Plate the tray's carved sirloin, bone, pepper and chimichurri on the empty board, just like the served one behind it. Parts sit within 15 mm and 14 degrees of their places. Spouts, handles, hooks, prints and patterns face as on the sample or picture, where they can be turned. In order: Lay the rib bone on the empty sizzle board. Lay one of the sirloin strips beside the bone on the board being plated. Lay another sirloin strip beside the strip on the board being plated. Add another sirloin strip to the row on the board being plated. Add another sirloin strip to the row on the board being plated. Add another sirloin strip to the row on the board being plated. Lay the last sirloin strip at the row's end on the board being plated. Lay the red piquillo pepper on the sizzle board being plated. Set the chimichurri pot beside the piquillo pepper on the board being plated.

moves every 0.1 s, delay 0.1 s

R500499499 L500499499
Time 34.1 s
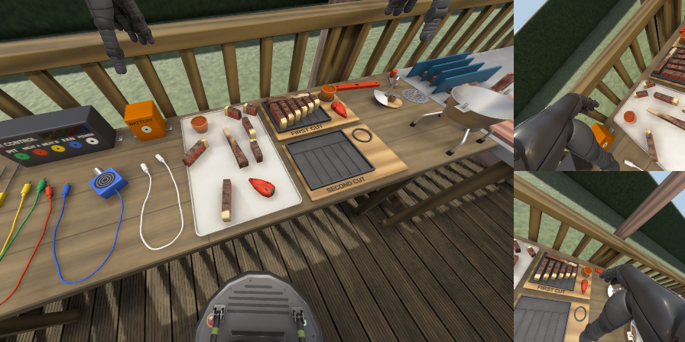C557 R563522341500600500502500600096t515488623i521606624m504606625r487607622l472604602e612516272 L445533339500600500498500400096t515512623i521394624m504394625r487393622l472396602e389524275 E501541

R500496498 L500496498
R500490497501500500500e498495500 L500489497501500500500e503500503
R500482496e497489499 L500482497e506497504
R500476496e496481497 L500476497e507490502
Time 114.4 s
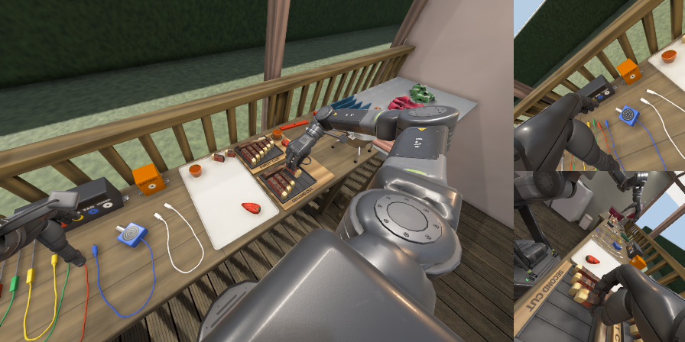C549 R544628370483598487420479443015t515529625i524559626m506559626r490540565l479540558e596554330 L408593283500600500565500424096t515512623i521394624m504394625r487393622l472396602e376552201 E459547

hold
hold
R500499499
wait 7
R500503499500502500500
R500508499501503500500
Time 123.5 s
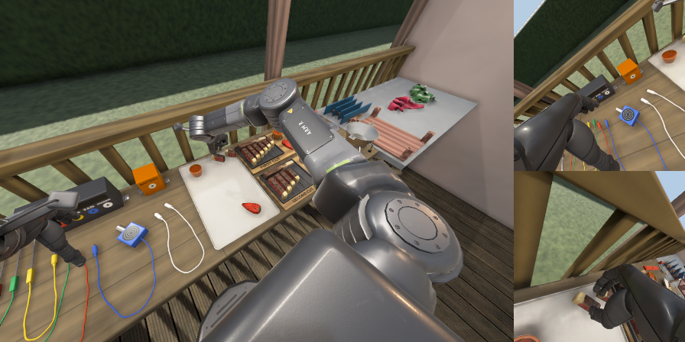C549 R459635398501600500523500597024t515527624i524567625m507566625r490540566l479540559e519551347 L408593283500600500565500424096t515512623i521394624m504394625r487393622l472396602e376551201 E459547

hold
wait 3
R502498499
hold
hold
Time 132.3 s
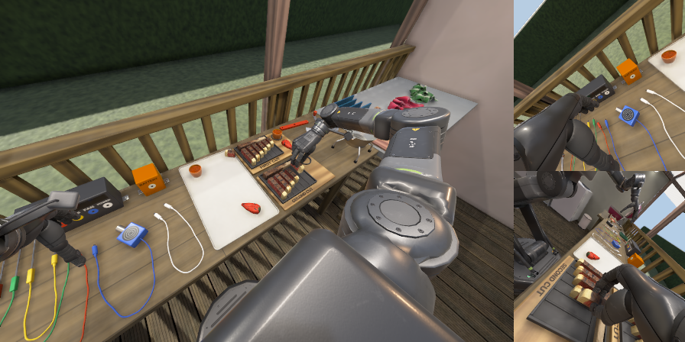C549 R549628375482598488420478444014t515533624i523562625m506562625r490543556l478542551e594555331 L408593283500600500565500424096t515512623i521394624m504394625r487393622l472396602e376552201 E459547

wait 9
R500503500500500499500
R500507500
R500512500
R499516500
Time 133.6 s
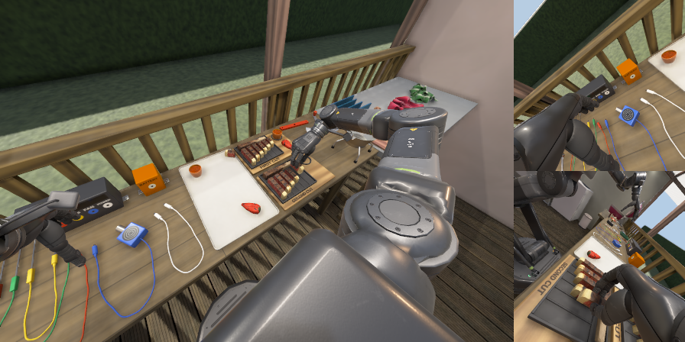C549 R549630375483598488420479444014t515533624i523562625m506562625r490543556l478542551e593556332 L408593283500600500565500424096t515512623i521394624m504394625r487393622l472396602e376552201 E459547

R499516499
R500514499
R500510499
R499505499
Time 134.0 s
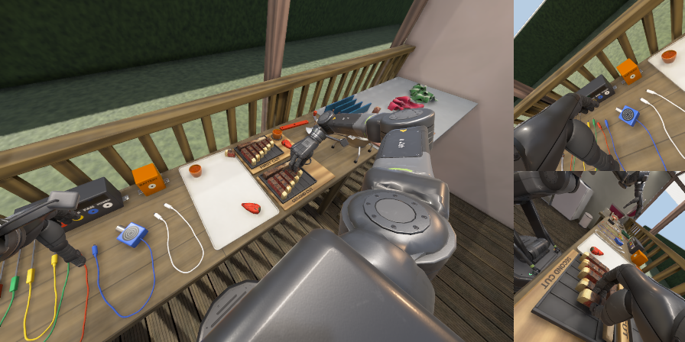C549 R549637375483598488420479444014t515533624i523562625m506562625r490543556l478542551e591558334 L408593283500600500565500424096t515512623i521394624m504394625r487393622l472396602e376552201 E459547

hold
R500500499
hold
hold
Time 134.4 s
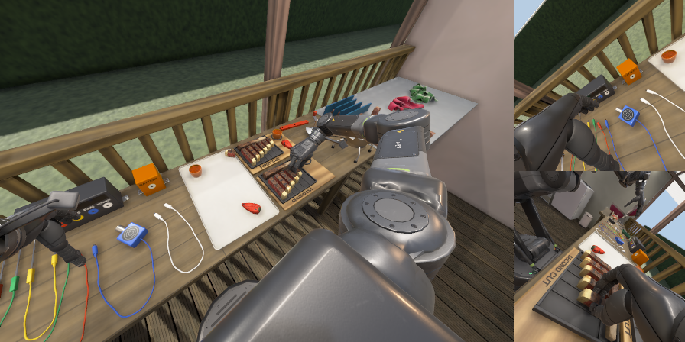C549 R549638375483598488420479444013t515533624i523562625m506561625r490543556l478542551e590559334 L408593283500600500565500424096t515512623i521394624m504394625r487393622l472396602e376552201 E459547

hold
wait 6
R501499500
R503499501t500506498i500497499m500497499r500500501l500500501
R502498501t500501499i500501499m500501499r500499502l501499503
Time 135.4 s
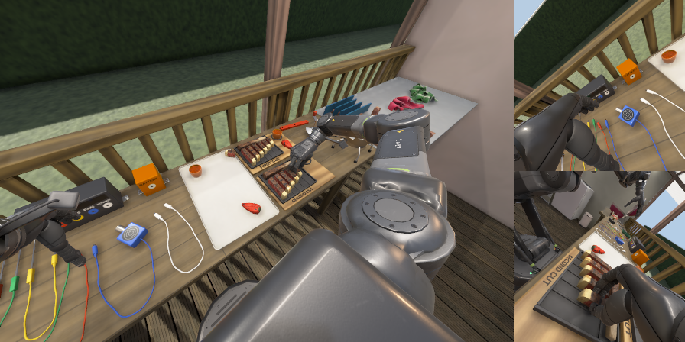C549 R549638376483598488420479444013t515533624i523562625m506561625r490543556l478542551e590559334 L408593283500600500565500424096t515512623i521394624m504394625r487393622l472396602e376552201 E459547

R501495501t500496500i500504500m500504500r500496506l501498507
R500490500t500495500i500504500m500504500r500498505l500498505
R500485499t500495500i500504500m500504500r500499504l500499503
R499479499i500502500m500502500r500500502l500500502
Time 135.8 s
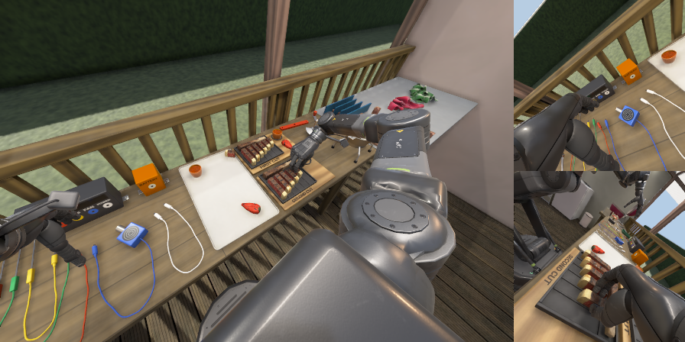C549 R550637376483598488420479444020t515530624i523565625m506565625r490540561l479540556e590558334 L408593283500600500565500424096t515512623i521394624m504394625r487393622l472396602e376552201 E459547

R498476500500499499500t500499500r500500502
R495483500500495499500r500500502
R493492502500490499500r500500502l500500502
R487498505501482500500r500500502e475502517
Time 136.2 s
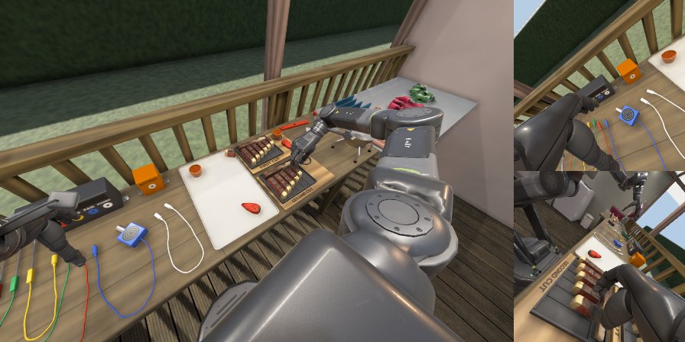C549 R549629376484598488421480441025t515527624i524567625m506567625r490540563l478539558e592556333 L408593283500600500565500424096t515512623i521394624m504394625r487393622l472396602e376552201 E459547

R481499507501475499500r500500502
R474499509501466498500l501500500
R469500510502459498500
R465499511502453499500
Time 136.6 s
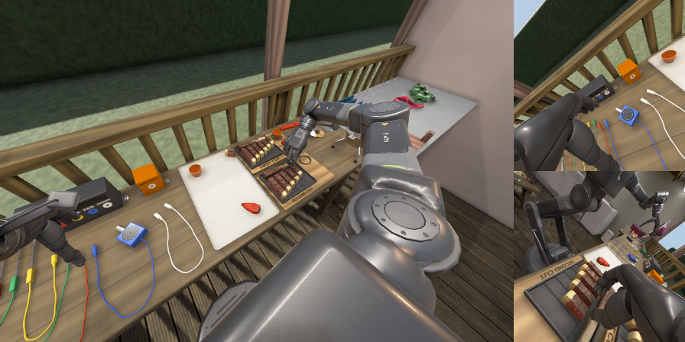C549 R543629379490598484447481418024t515527624i524567625m506567625r490540566l478539560e577558342 L408592283500600500565500424096t515512623i521394624m504394625r487393622l472396602e376552201 E459547

R464499512502450499500
R464499511503450499500
R464499511503448500500
R465499511503449500500
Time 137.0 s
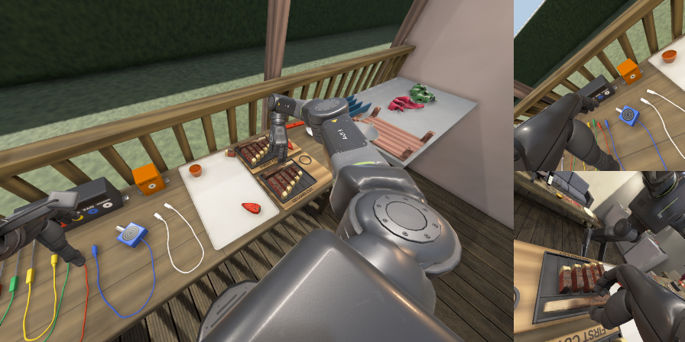C549 R529629384502599485513485402024t515527624i524567625m506567625r490540566l479539559e548561349 L408593283500600500565500424096t515512623i521394624m504394625r487393622l472396602e376551200 E459547

R464499511502449501500
R465499511502449501500e468487497
R466499511502449502500
R466499511501449502500
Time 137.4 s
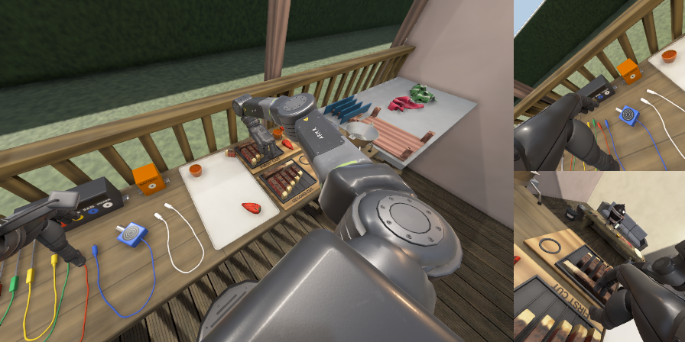C549 R514629390509599493576488437024t515527624i524567625m506567625r490540566l479539559e530558349 L408593283500600500565500424096t515512623i521394624m504394625r487393622l472396602e376551201 E459547

R466499511501450503500
R465499512500449503500
R466499512500449503500
R467499512499449503500
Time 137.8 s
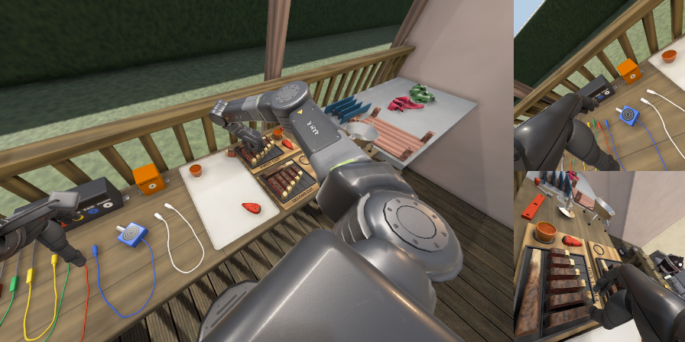C549 R500629396508600500600492506024t515527624i523567625m506567625r490540566l479539559e526552349 L408593283500600500565500424096t515512623i521394624m504394625r487393622l472396602e376552201 E459547

R468499511498450503500e512492502
R468500512498451502500e512496502
R469502512499453502500
R473505511499458502500
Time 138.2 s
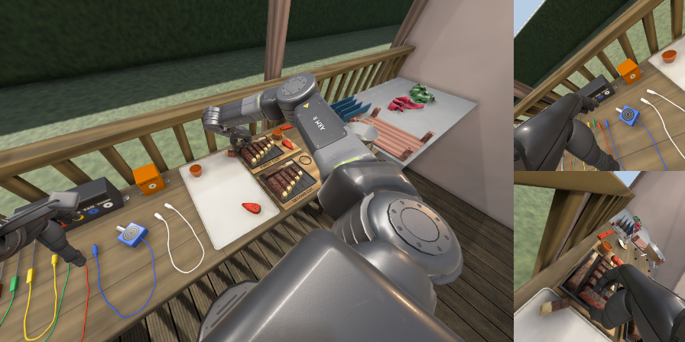C549 R487629400504600502576496565024t515527624i523567625m506567625r490540566l479539559e530548350 L408593283500600500565500424096t515512623i521394624m504394625r487393622l472396602e376552201 E459547

R478508508498466502500
R484510506498474501500
R489510505499482501500
R495507503500491501500
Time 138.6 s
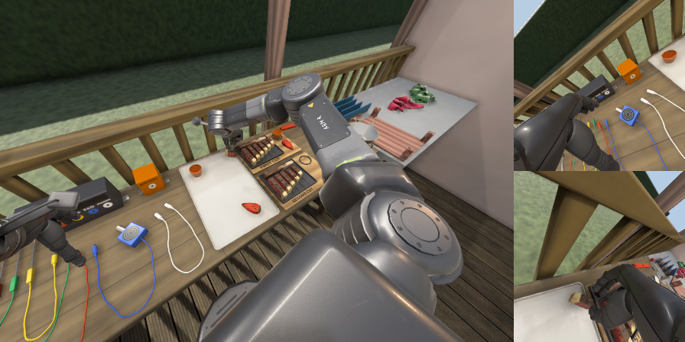C549 R474633405502600501523499597024t515527624i524567625m506567625r490540566l479539559e532549350 L408593283500600500565500424096t515512623i521394624m504394625r487393622l472396602e376552201 E459547

R498503501500496501500
hold
hold
hold
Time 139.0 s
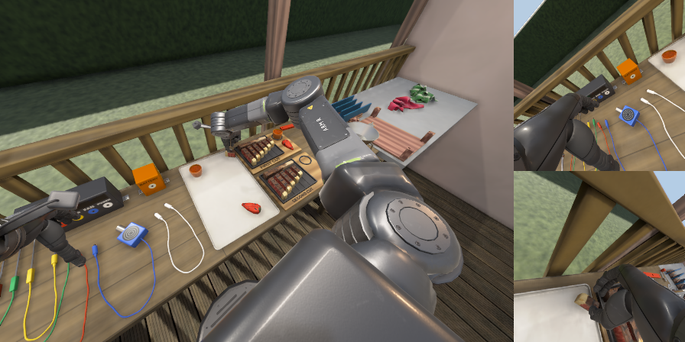C549 R473635405501600500514500599024t515527624i523567625m506567625r490540566l479539559e533550350 L408593283500600500565500424096t515512623i521394624m504394625r487393622l472396602e376551201 E459547

R501499500500500500500
hold
hold
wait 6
R501504499t500498500i500502500m500502500
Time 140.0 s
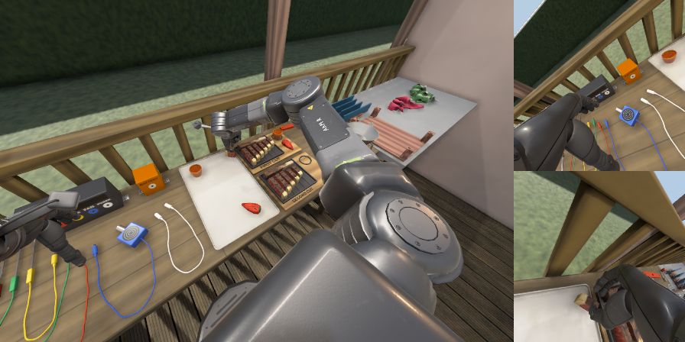C549 R473635406501600500514500599024t515527624i523567625m506567625r490540566l479539559e533550350 L408593283500600500565500424096t515512623i521394624m504394625r487393622l472396602e376551201 E459547

R501509499t500496500i500503500m500504500
R501513500500500501500
R500514500
R501513499
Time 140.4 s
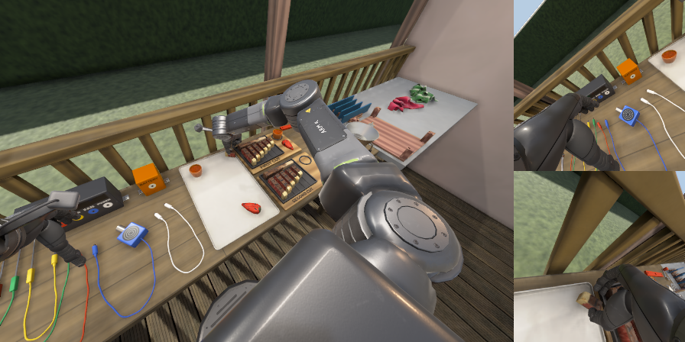C549 R473639406500600500514500599031t515524624i524570625m506570625r490540566l479539559e532552350 L408593283500600500565500424096t515512623i521394624m504394625r487393622l472396602e376551201 E459547

R501508499
R500503499
hold
hold
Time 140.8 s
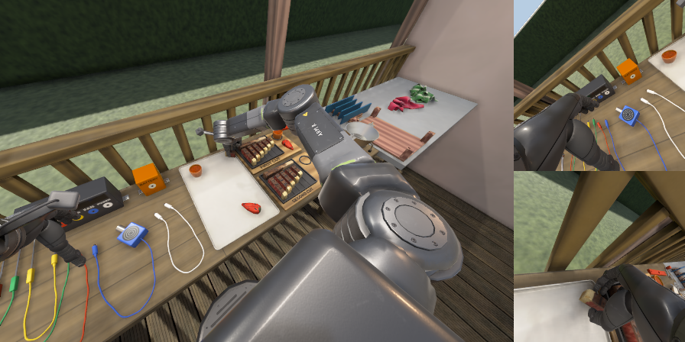C549 R473643406500600500514500599032t515523624i524570625m506571625r490540566l479539559e531555350 L408593283500600500565500424096t515512623i521394624m504394625r487393622l472396602e376551201 E459547

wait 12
Rt500503500i500498500m500497500
Rt500508500i500492500m500491500
Rt500511500i500489500m500488500
Rt500502500i500499500m500499500
Rt501506498i500498499m500498498r500500498l500500498
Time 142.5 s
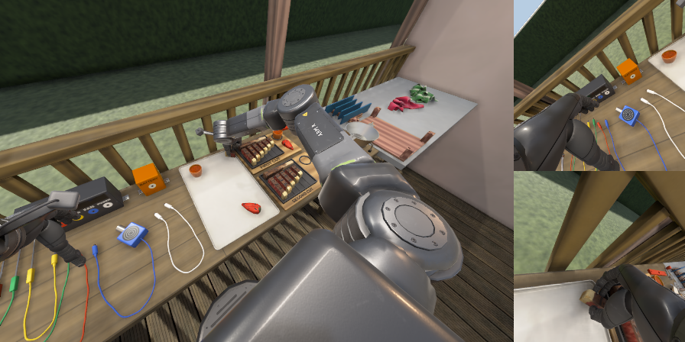C549 R473643406500600500514500599018t515530624i524563625m506563625r490540566l479539559e531555350 L408593283500600500565500424096t515512623i521394624m504394625r487393622l472396602e376551201 E459547

Rt500503500i500496500m500496500r500500501l500499500
Ri500496500m500496500r500500501
Rm500496501r500500501l500500501
Rt500502499m500498499
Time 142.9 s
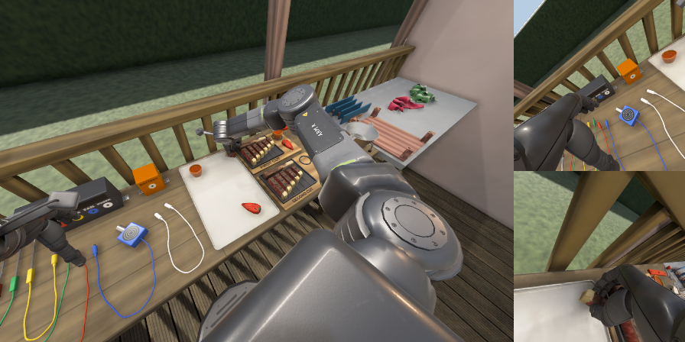C549 R473643406500600500514500599016t515530625i524561626m507561626r490540566l479539559e531555350 L408593283500600500565500424096t515512623i521394624m504394625r487393622l472396602e376551201 E459547

Rt501507498i499496499m500496498r500500499l500501499
Rt501512497i499494499m499494498r500500497l500500497
Rt501514496i499493498m499493497l501500497
Rr500500497l501501497
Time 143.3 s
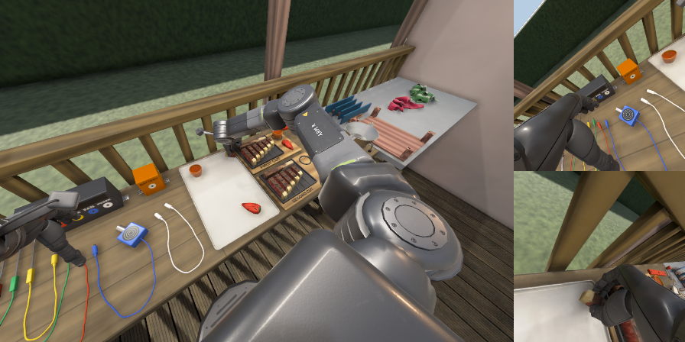C549 R473643406500600500514500599014t515531624i524560625m507560625r490540565l479539558e531555350 L408593283500600500565500424096t515512623i521394624m504394625r487393622l472396602e376552201 E459547

R500497499r500500497l501501498
R500496499r500500497l500500498
R499494499m500494498r500500497l500500498
R499493499r500500497l500500498
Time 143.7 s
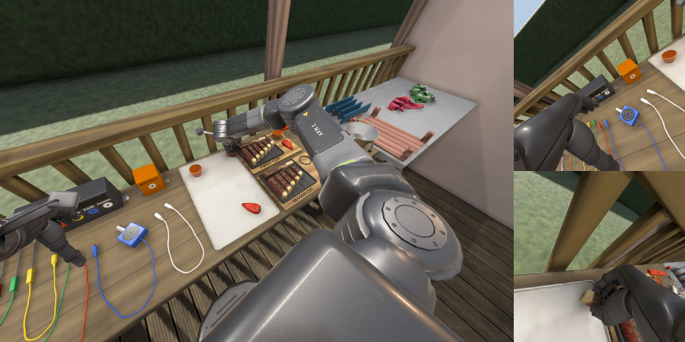C549 R473642406500600500514500599012t515532624i524560625m506560625r490540561l479540555e531554350 L408593283500600500565500424096t515512623i521394624m504394625r487393622l472396602e376551201 E459547

R498493499l500501498
R498493498r500501497l500501498
R498493499l500501498
R499494499
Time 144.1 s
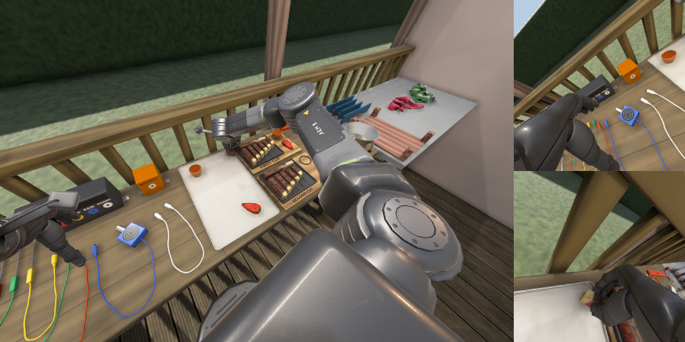C549 R472640406500600500514500599012t515532624i524560625m506560626r490540558l479541553e531553350 L408593283500600500565500424096t515512623i521394624m504394625r487393622l472396602e376551201 E459547

R500496499r499501499l500501499
hold
Rr499501499
Rr500502499
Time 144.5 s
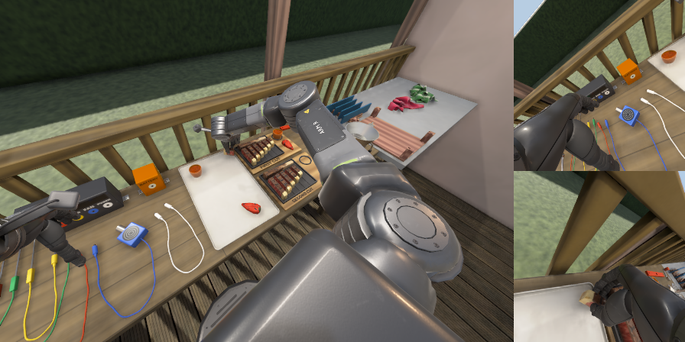C549 R472639406500600500514500599012t515533624i524560625m506560626r490542556l478542551e531553350 L408593283500600500565500424096t515512623i521394624m504394625r487393622l472396602e376551201 E459547

hold
hold
hold
R501498499
Rt501511497
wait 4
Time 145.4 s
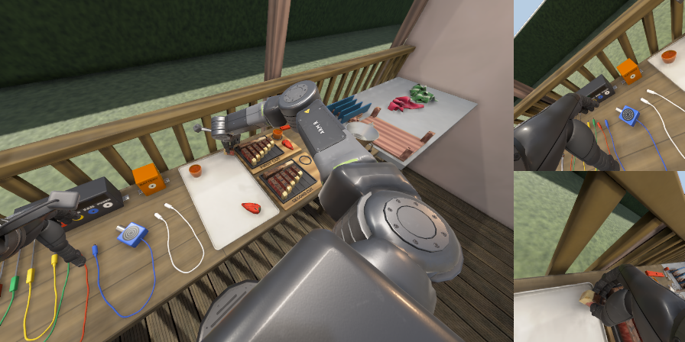C549 R472639406500600500514500599012t515532624i524560625m506560626r490543556l478542551e531552350 L408593283500600500565500424096t515512623i521394624m504394625r487393622l472396602e376551201 E459547

R501499499
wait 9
R500492500
R500484500
R500473499
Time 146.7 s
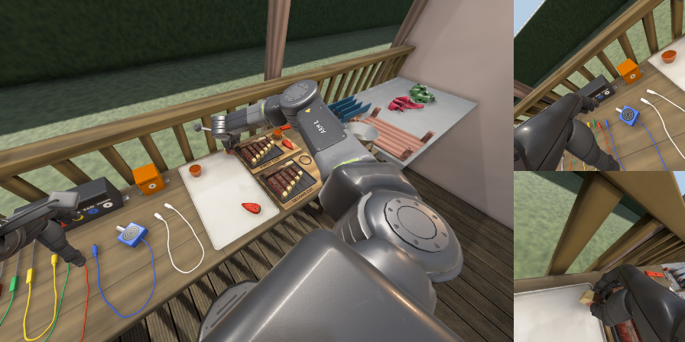C549 R472638406500600500514500599012t515532624i524560625m506560626r490543556l478542551e532552350 L408593283500600500565500424096t515512623i521394624m504394625r487393622l472396602e376551201 E459547

R501467498
R503473498500503500500
R506486497500508500500
R512495496501515499500
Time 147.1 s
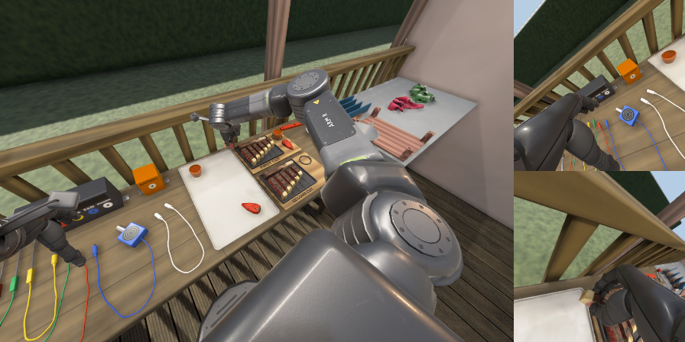C549 R473627405500600500518500598012t515532624i524560625m506560626r490543556l478542551e535546350 L408593283500600500565500424096t515512623i521394624m504394625r487393622l472396602e376551201 E459547

R517498494501523499500
R524499492501532499500
R529499490502540499500
R533499489502546498500e488504498
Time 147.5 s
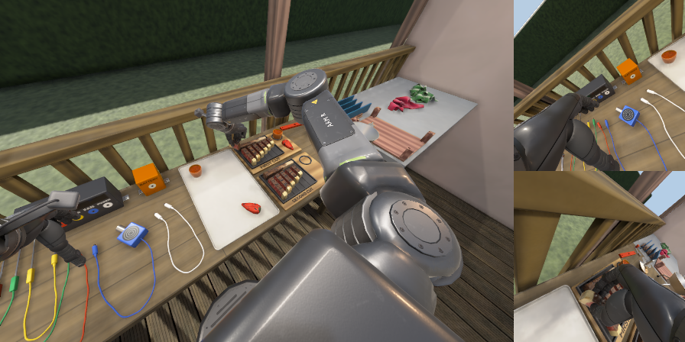C549 R481626403501600502553498584012t515532624i524560625m506560626r490543556l478542551e534546350 L408593283500600500565500424096t515512623i521394624m504394625r487393622l472396602e376552201 E459547

R535499489502549498500e487505498
R537499488501552497500
R537499488500552497500
R537499488500551497500
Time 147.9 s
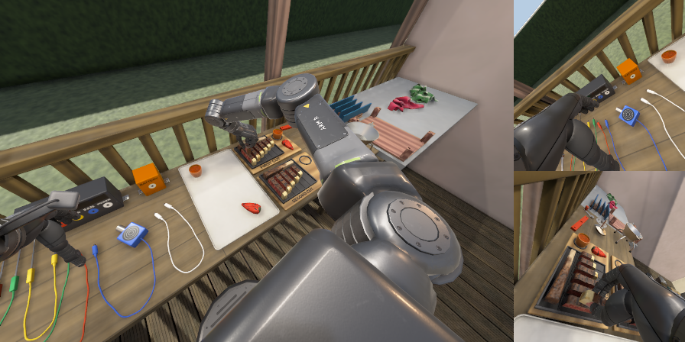C549 R496626399506600502596494528012t515532624i524560625m506560626r490543556l478542551e529549350 L408593283500600500565500424096t515512623i521394624m504394625r487393622l472396602e376551201 E459547

R538499489500552497500
R538499489499552497500
R538499489498551497500
R538499489498551498500e508513500
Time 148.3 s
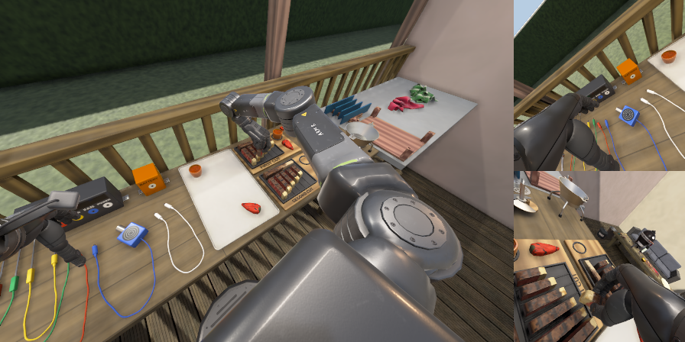C549 R512626394509599496589490455012t515532624i524560625m506560626r490543556l478542551e529555349 L408593283500600500565500424096t515512623i521394624m504394625r487393622l472396602e376551201 E459547

R539499488498551498500e511505501
R539498488498551498500e518501502
R538497489498551499500e531501502
R538499488497551500500e549502500
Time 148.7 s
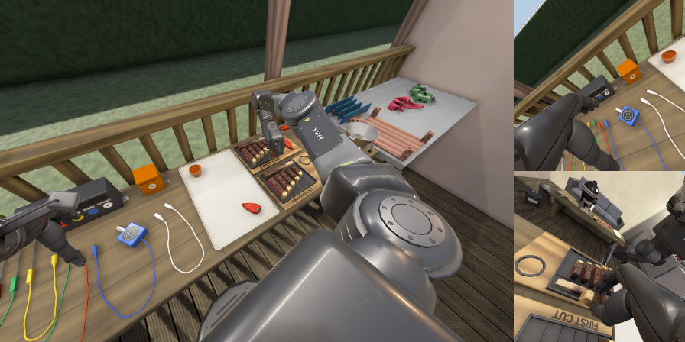C549 R528626389506599487533486407012t515532624i524560625m506560626r490543556l478542551e534558350 L408593283500600500565500424096t515512623i521394624m504394625r487393622l472396602e376551201 E459547

R539499488497551501500
R538498488498550501500
R536497488498549501500
R531498488498543502500
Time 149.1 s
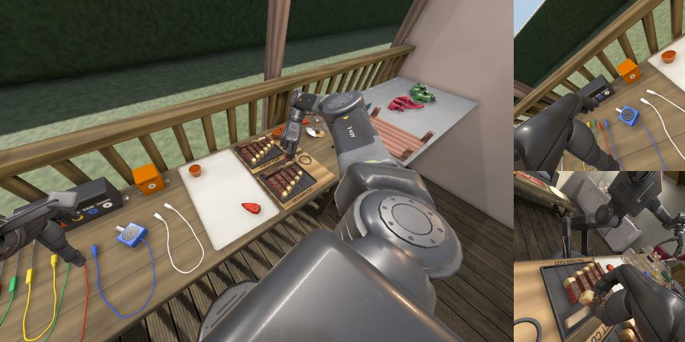C549 R542626385495599484470483406012t515532624i524559625m506560626r490543556l478542551e560557348 L408592283500600500565500424096t515512623i521394624m504394625r487393622l472396602e376551200 E459547

R526499490499536502500
R519500492499527501500
R513502494499519501500
R507502497500510501500
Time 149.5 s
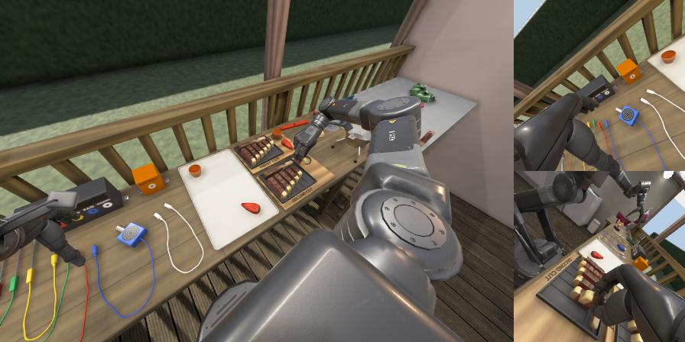C549 R553627382485598487424480438012t515532624i524559625m506560626r490543556l478542551e584554339 L408592283500600500565500424096t515512623i521394624m504394625r487393622l472396602e375552201 E459547

R503502498500505501500
hold
hold
hold
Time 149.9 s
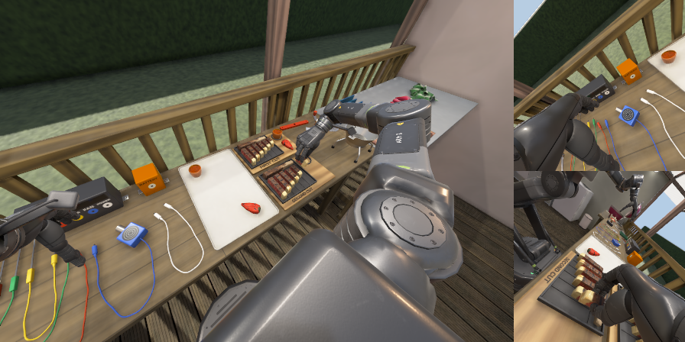C549 R555628381483598488420479443012t515532624i524559625m506560626r490543556l478542551e588554336 L408592283500600500565500424096t515512623i521394624m504394625r487393622l472396602e376552200 E459547

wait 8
R500503499500501499500
R500508499
R500513499
R499516499501500500500
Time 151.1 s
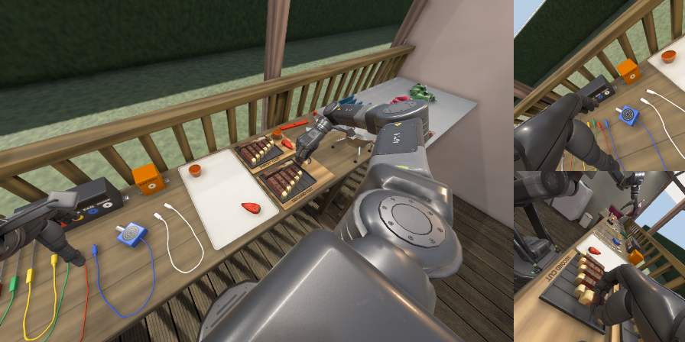C549 R555630381483598488420479444012t515532624i524559625m506560626r490543556l478542551e587554337 L408592283500600500565500424096t515512623i521394624m504394625r487393622l472396602e376552201 E459547

R499517498
R500514499
R500510499
R500505499
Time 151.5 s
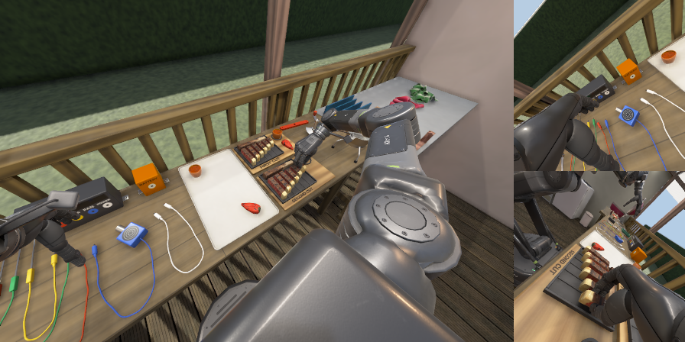C549 R555637381483598488420480444012t515532624i524559625m506560626r490543556l478542551e585557338 L408592283500600500565500424096t515512623i521394624m504394625r487393622l472396602e376552200 E459547

R500501499
hold
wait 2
R499499499
hold
